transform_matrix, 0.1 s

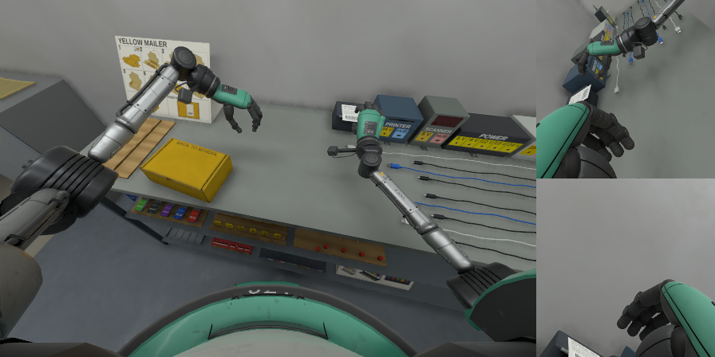R 648 -313 980, 86 -18 -47, 46 -10 88, 30, tips 15 25 124, 21 69 125, 4 69 125, -13 70 122, -27 72 109. L 561 66 1004, 0 -17 -98, -2 98 -17, 32, tips 15 -23 124, 21 -70 125, 4 -70 125, -12 -71 121, -27 -73 109. Base. Head 0 50. Camera 102 0 1360, 59 0 -80, 0 -100 0
right matrix: 0.204 0.460 0.864 0.648 0.979 -0.103 -0.176 -0.313 0.008 0.882 -0.471 0.980; gripper: 0.030; thumb: 0.015 0.025 0.124; index: 0.021 0.069 0.125; middle: 0.004 0.069 0.125; ring: -0.013 0.070 0.122; little: -0.027 0.072 0.109
left matrix: -1.000 -0.023 0.003 0.561 -0.023 0.984 -0.175 0.066 0.001 -0.175 -0.985 1.004; gripper: 0.032; thumb: 0.015 -0.023 0.124; index: 0.021 -0.070 0.125; middle: 0.004 -0.070 0.125; ring: -0.012 -0.071 0.121; little: -0.027 -0.073 0.109
base: 0.000 0.000 0.000
head: -0.001 0.874

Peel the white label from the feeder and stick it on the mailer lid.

right matrix: 0.204 0.460 0.864 0.653 0.979 -0.103 -0.177 -0.315 0.008 0.882 -0.471 0.968; index: 0.021 0.070 0.125; middle: 0.004 0.070 0.125; ring: -0.013 0.067 0.122; little: -0.027 0.070 0.109
left matrix: -1.000 -0.022 0.003 0.561 -0.023 0.984 -0.175 0.067 0.001 -0.175 -0.985 1.005
head: 0.001 0.873
